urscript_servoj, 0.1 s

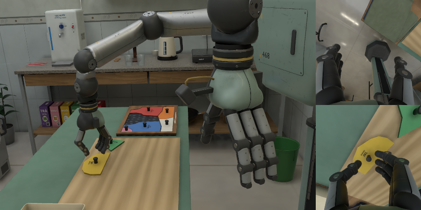R joints 90 35 -111 68 -71 7 -77, 627 -314 65, 1 -1 -100, -94 -35 0, 33, tips 0 -26 145, 23 24 147, 0 24 147, -23 24 147. L joints 148 53 -132 126 -78 29 -108, 422 297 315, 0 0 -100, 14 -99 0, 126, tips 0 76 145, 23 -74 147, 0 -74 147, -23 -74 147. Torso joints 738. Base. Camera 650 734 570, -23 -92 -33, -97 26 -4
servoj([1.5737, 0.6194, -1.9288, 1.1792, -1.2361, 0.1248, -1.3496]) # right
rq_move(189) # right
set_thumb([0.000, -0.026, 0.145]) # right
set_index([0.023, 0.024, 0.147]) # right
set_middle([0.000, 0.024, 0.147]) # right
set_ring([-0.023, 0.024, 0.147]) # right
servoj([2.5769, 0.9240, -2.3099, 2.1969, -1.3558, 0.5103, -1.8910]) # left
rq_move(0) # left
set_thumb([0.000, 0.076, 0.145]) # left
set_index([0.023, -0.074, 0.147]) # left
set_middle([0.000, -0.074, 0.147]) # left
set_ring([-0.023, -0.074, 0.147]) # left
set_torso([0.738])
set_base([0.000, 0.000, 0.0000])

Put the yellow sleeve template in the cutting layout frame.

servoj([1.5668, 0.6200, -1.9291, 1.1800, -1.2300, 0.1209, -1.3485]) # right
rq_move(188) # right
set_base([0.000, 0.000, 0.0003])
